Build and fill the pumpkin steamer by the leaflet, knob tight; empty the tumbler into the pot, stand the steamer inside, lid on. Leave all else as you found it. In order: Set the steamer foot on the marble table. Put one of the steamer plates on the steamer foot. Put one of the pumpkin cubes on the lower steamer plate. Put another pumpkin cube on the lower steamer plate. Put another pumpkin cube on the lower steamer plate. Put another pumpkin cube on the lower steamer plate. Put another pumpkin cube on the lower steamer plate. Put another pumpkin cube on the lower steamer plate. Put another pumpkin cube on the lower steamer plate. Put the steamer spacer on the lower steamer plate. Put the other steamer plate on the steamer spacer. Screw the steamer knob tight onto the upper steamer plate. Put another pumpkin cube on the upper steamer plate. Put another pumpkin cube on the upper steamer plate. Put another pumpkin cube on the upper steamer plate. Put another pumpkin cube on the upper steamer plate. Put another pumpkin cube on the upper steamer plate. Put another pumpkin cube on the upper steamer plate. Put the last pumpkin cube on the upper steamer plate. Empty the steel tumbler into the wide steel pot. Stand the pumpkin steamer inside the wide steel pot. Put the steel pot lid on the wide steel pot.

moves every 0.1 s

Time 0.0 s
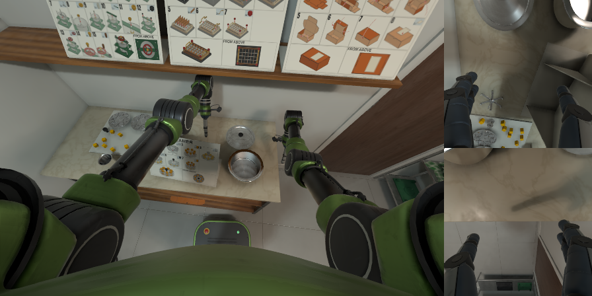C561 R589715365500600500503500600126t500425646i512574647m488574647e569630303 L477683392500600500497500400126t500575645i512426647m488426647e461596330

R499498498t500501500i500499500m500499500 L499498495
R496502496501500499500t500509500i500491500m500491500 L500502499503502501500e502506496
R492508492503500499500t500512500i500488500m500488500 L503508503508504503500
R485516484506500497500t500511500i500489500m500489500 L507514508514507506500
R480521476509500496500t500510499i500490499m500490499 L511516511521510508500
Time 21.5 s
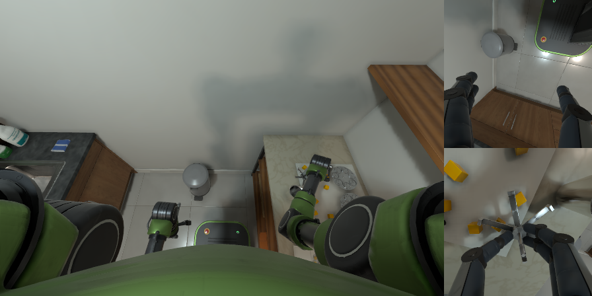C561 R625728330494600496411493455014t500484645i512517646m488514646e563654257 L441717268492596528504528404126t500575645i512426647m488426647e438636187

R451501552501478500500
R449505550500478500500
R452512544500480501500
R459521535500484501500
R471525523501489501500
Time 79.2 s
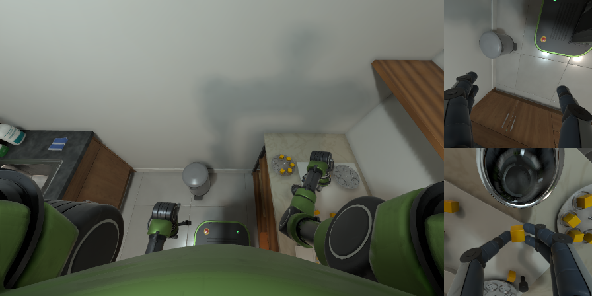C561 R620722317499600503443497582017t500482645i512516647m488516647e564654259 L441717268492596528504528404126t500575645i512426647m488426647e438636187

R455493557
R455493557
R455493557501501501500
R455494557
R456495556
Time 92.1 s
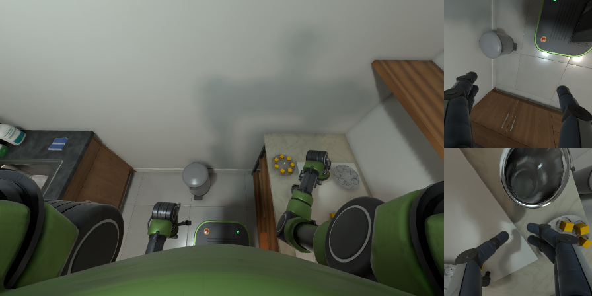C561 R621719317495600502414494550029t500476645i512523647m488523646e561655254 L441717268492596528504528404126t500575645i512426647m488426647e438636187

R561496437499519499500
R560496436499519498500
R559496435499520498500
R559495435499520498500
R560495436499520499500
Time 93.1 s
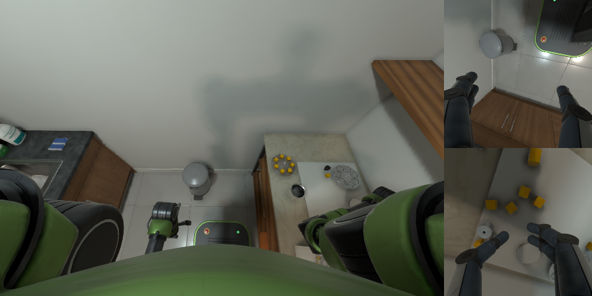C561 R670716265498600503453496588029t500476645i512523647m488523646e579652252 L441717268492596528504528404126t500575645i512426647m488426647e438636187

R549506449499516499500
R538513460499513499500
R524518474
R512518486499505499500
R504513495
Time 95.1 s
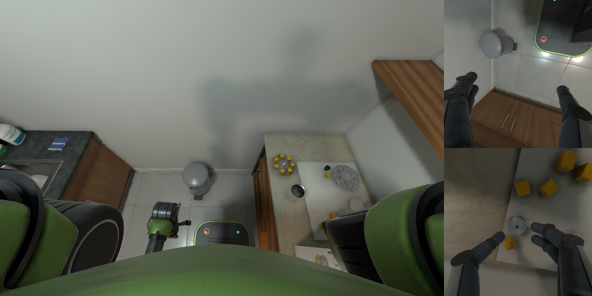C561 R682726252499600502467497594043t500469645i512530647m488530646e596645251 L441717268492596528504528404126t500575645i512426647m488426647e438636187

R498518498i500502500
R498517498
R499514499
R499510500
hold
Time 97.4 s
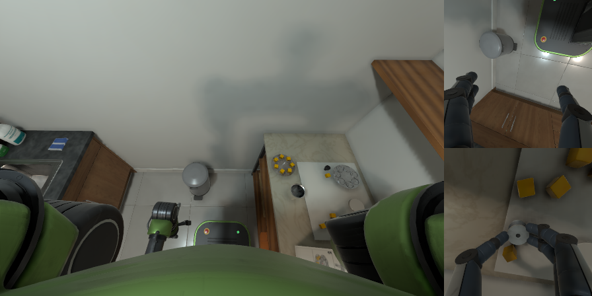C561 R682732251499600502467497594026t500477645i512521646m488521646e598644251 L441717268492596528504528404126t500575645i512426647m488426647e438636187

R497478503500499500500m500493499
R493469507500497500500i500493498m500493498
R484467518500492500500t500509497i500492497m500492498
R472471531500486500500i500491497
R461478545500480500500t500511496i500491497m500491497
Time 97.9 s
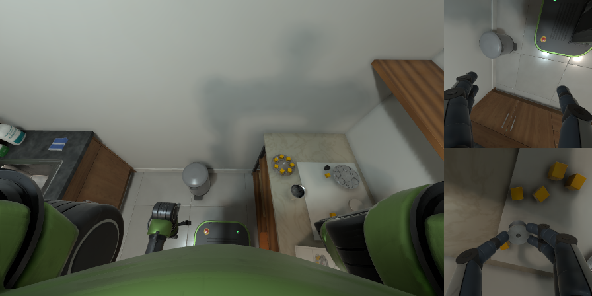C561 R678722256499600502460498592026t500477645i512521646m488521646e589648251 L441717268492596528504528404126t500575645i512426647m488426647e438636187

R453485555500475500500i500490497m500490497
R448490561501472501500
R446492564501471501500
R445493565501471501500
R445493565500471500500
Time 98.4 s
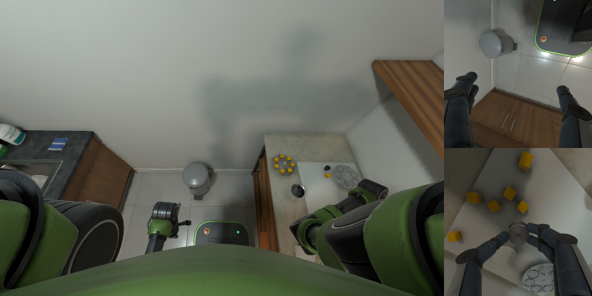C561 R658717281498600502429497571026t500478644i512521646m488521646e571654251 L441717268492596528504528404126t500575645i512426647m488426647e438636187

R445493565500471500500
R445493565501471500500
R445493565501471501500
R445494565501471501500
R445494565501471501500
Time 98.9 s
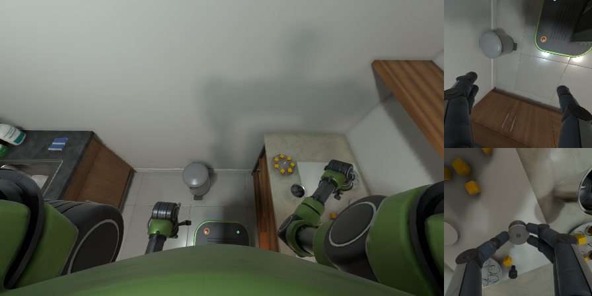C561 R636714307498600500407498536026t500478644i512521646m488521646e562655251 L441717268492596528504528404126t500575645i512426647m488426647e438636187

R445494565501471501500
R445494565501471501500
R446493566501471501500
R446494565501471501500
R447496563501472501500
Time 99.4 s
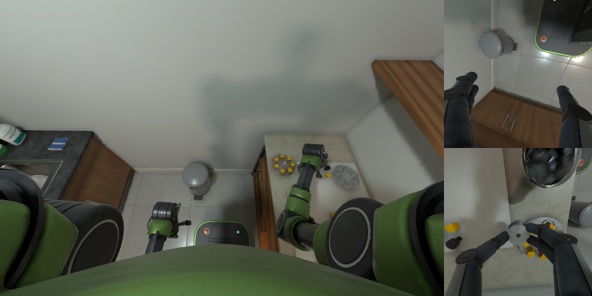C561 R617712331498600500400498500026t500478644i512521646m488521646e560655256 L441717268492596528504528404126t500575645i512426647m488426647e438636187

R452502557501474501500
R460509548501479500500
R472515534501485500500
R483518520501491500500
R492516509
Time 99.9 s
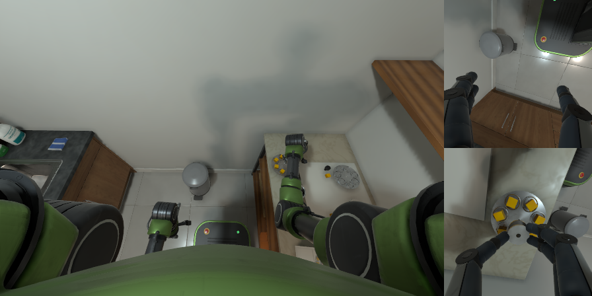C561 R600716352498600499405498469026t500478644i512521646m488521646e560653264 L441717268492596528504528404126t500575645i512426647m488426647e438636187

hold
hold
hold
hold
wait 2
R501499498
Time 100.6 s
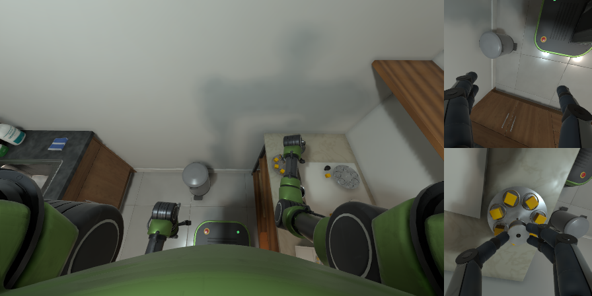C561 R599718353498600499406497467026t500478644i512521646m488521646e560653265 L441717268492596528504528404126t500575645i512426647m488426647e438636187

hold
hold
hold
hold
R499503499499500501500
R498506498
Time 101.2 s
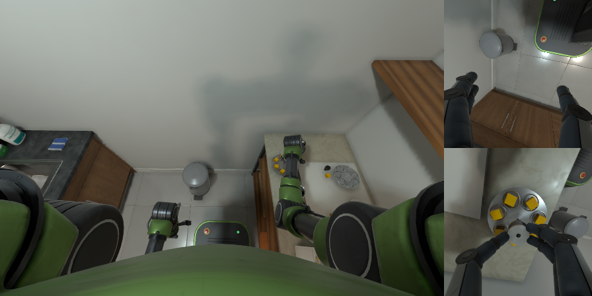C561 R599719353497600499406497467026t500478644i512521646m488521646e560653265 L441717268492596528504528404126t500575645i512426647m488426647e438636187

R499508499499500501500
R499507499
R500506499
R500505499
R500509499
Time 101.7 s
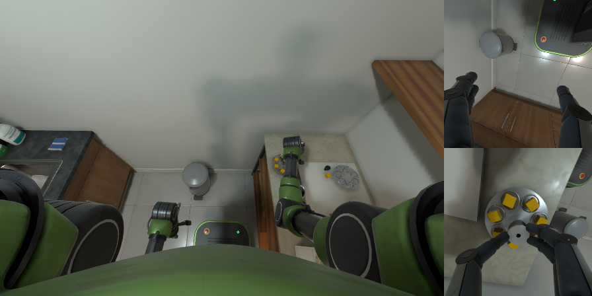C561 R599722352496600498406496467026t500478644i512521646m488521646e560653266 L441717268492596528504528404126t500575645i512426647m488426647e438636187

R499514499
R499518499
R499520500
R500519499
R500516499
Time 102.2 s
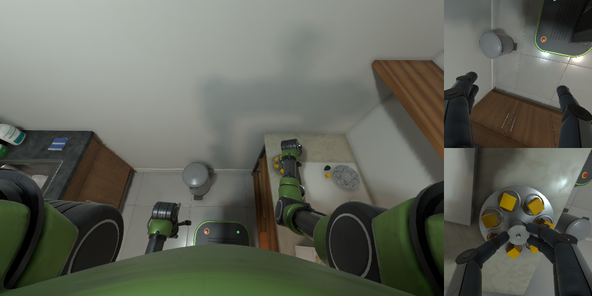C561 R599730352496600498406496467026t500478644i512521646m488521646e561652267 L441717268492596528504528404126t500575645i512426647m488426647e438636187

R500510499
R500505499
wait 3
Rt500505499i500495499m500495499
Rt500500501i500499500m500499500
Rt500499500i500501500m500501500
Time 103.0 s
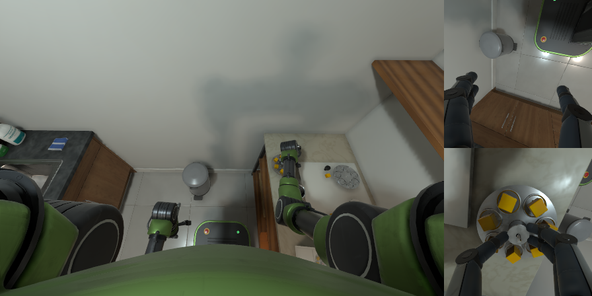C561 R599731353496600498406496467029t500476645i512522647m488522647e561652268 L441717268492596528504528404126t500575645i512426647m488426647e438636187

Rt500498500i500503500m500503500
Rt500497500i500504500m500504500
Rt500495500i500507500m500506500
Rt500495500i500505500
Rt500497500
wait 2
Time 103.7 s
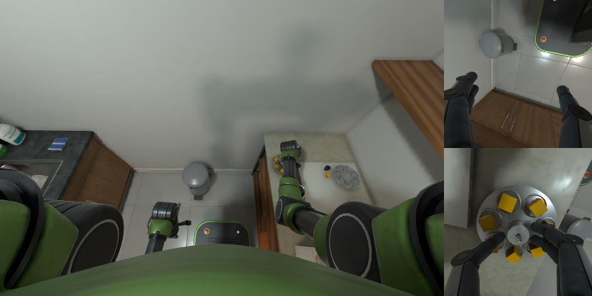C561 R599732352496600498406496467041t500470645i512528647m488528647e561652268 L441717268492596528504528404126t500575645i512426647m488426647e438636187

R499495499
R500486499
R501474499
R503461498
R511457496500501501500
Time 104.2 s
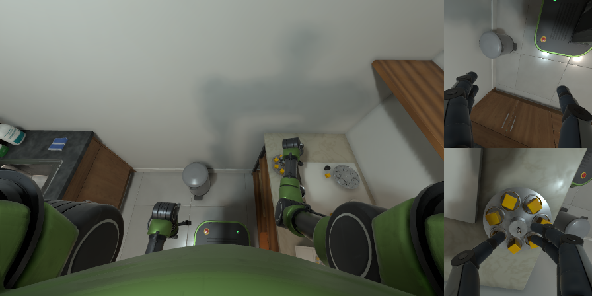C561 R599723352496600499406496467041t500470645i512528647m488529647e560653266 L441717268492596528504528404126t500575645i512426647m488426647e438636187

R523461492500503501500
R538469488499505502500
R552475484499506502500
R562477481499507502500
R567478479499507502500
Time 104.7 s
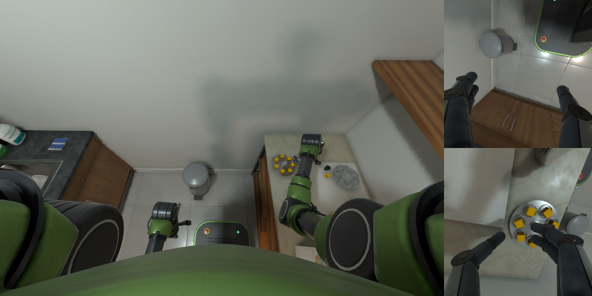C561 R614712348494600498404494473041t500470645i512528647m488529647e565652266 L441717268492596528504528404126t500575645i512426647m488426647e438636187

R565479479499507502500
R561480480500507502500
R550482484500506501500
R537485488500505501500
R523489492
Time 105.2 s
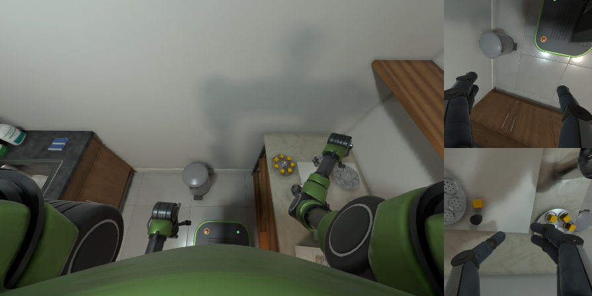C561 R637704341491600499402490482041t500470645i512528647m488529647e574650269 L441717268492596528504528404126t500575645i512426647m488426647e438636187

hold
hold
hold
hold
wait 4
R498501499 L499502499
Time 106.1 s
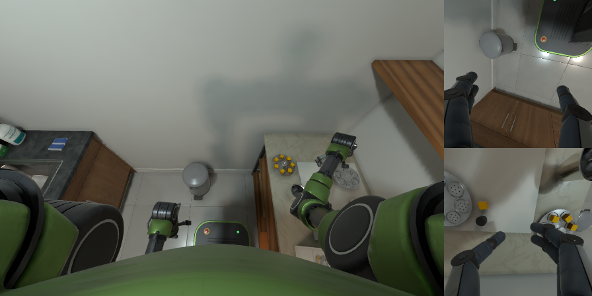C561 R640703340490600498402490484041t500470645i512528647m488529647e575649270 L441717268492596528504528404126t500575645i512426647m488426647e438636187

R498507499e500508500 L499508499e500508500
R499516499e500517500 L499516499e500517500
R499525499e500525500 L499525499e500525500
R499532500e500528500 L500532500e500529501
R499532500e500528500 L500533500e500529501
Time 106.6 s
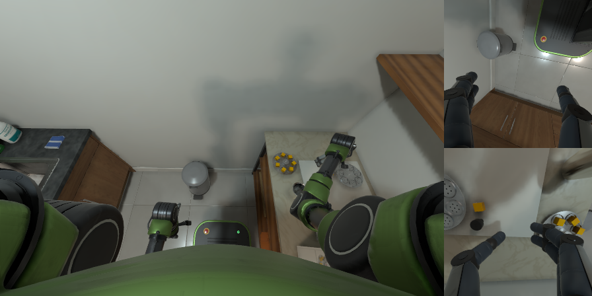C561 R640704340490600498402490484041t500470645i512528647m488529647e575649270 L441718268492596528504528404126t500575645i512426647m488426647e438636187

R499530500e500528500 L500531500e500528501
R500526499e500527500 L499528499e500527500
R500525499e500527500 L499526498e500527500
R500524499e500527500 L499525499e500527499
R499520499e500527500 L499521499e500526498
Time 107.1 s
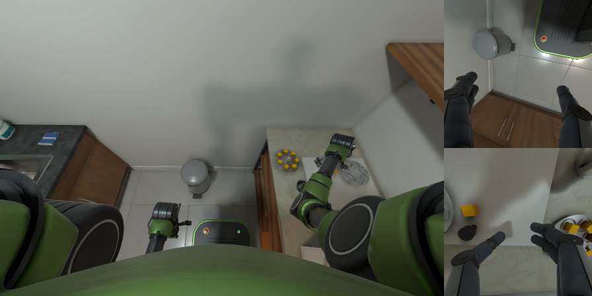C561 R640704340490600498402490484041t500470645i512528647m488529647e575648270 L441719268492596528504528404126t500575645i512426647m488426647e438635187

Re500519500 Le500518499
hold
hold
L500501499
hold
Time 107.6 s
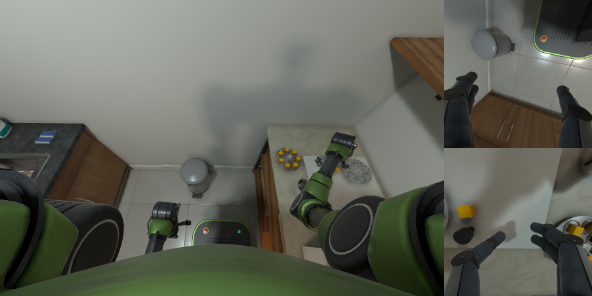C561 R640703340490600498402490484041t500470645i512528647m488529647e575649270 L441717268492596528504528404126t500575645i512426647m488426647e438636187

R500500499
hold
R503499499t500492500i500508500m500508500
R511498497500500499500t500490500i500510500m500509500
R523496494500499498500i500508500m500508500
R538492491500499497500
